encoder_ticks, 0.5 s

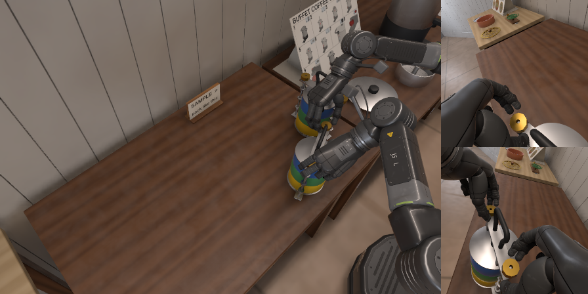R joints 95 -4 -74 28 110 -74 -24, 611 87 192, -31 17 -94, 51 86 -1, 38, tips 15 20 124, 24 73 126, 7 73 125, -10 41 66, -21 39 59. L joints 97 37 -85 97 52 -106 131, 584 230 191, 32 -11 -94, -31 -95 1, 39, tips 15 -20 124, 23 -74 126, 7 -73 125, -10 -41 66, -21 -39 60. Torso joints 247. Base. Camera 507 728 883, 35 -47 -81, -81 -58 -1
3133,2004,1208,2365,3297,1209,1771,38,15,20,124,24,73,126,7,73,125,-10,41,66,-21,39,59,3155,2473,1080,3155,2643,839,3537,39,15,-20,124,23,-74,126,7,-73,125,-10,-41,66,-21,-39,60,247,0,0,2048

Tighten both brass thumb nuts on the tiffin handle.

3133,2005,1207,2368,3294,1211,1775,29,15,24,124,24,66,125,7,68,125,-10,41,66,-22,39,58,3155,2472,1079,3153,2644,839,3533,30,15,-24,124,23,-67,125,7,-69,125,-10,-41,66,-21,-39,60,247,0,0,2048
